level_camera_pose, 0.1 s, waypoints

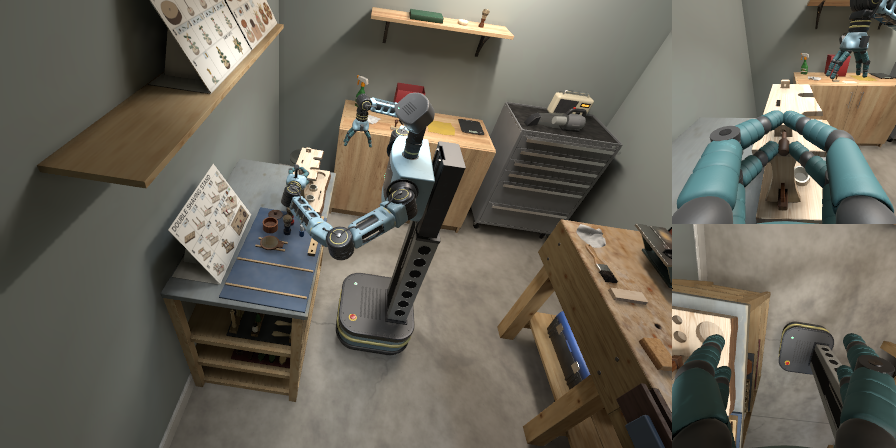R 216 939 1681, 0 100 0, 100 0 6, 112, tips 19 -66 131, 19 66 131, -19 66 131, -19 -66 131. L -63 911 1319, 10 14 98, 100 0 -10, 0, tips 19 6 130, 19 -7 130, -19 -13 131, -19 12 131. Base. Camera 1155, 7 67 74, 99 -11 0
R554735670500600500600500506112t500500500i500500500m500500500r500500500 L484728580510514598600500490000t500500500i500500500m500500500r500500500 B500500500

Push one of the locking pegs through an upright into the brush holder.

R554735670499600500600501505112t500499500i500499500m500500501 L484728580509514599600500491000t500498499i500504498m500506498r500494499 B500499500
